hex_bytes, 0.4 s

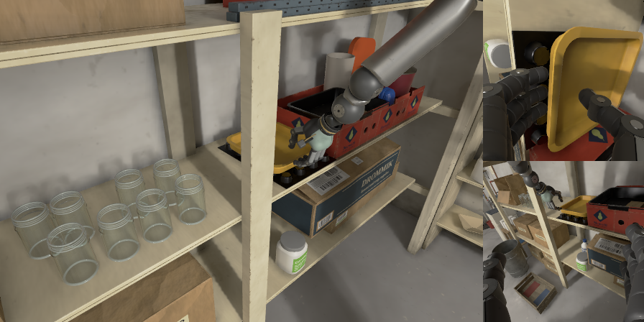R 848 308 818, -98 17 7, 9 13 99, 126, tips 0 -75 145, 23 74 147, 0 74 147, -23 74 147. L 169 470 828, -39 79 47, -51 -61 60, 34, tips 0 26 145, 23 -25 146, 0 -25 146, -23 -25 146. Camera 1568, 0 52 86, 100 1 0

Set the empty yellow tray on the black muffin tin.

8008008008008008000008008008008008008008008008008008008008027F782B82B7ED814C3D8007DB7FF800826802800828801800822801
